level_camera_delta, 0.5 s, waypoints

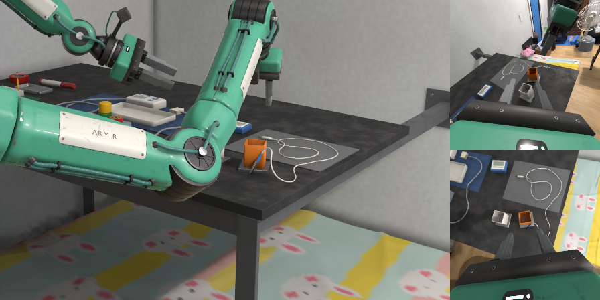R 70 389 1525, 7 88 47, 99 1 -16, 50. L -112 364 1591, 91 41 11, -7 40 -91, 40. Camera 570, 1 31 95, 100 -2 0

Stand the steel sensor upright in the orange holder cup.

R515615505513501498472 L500500500
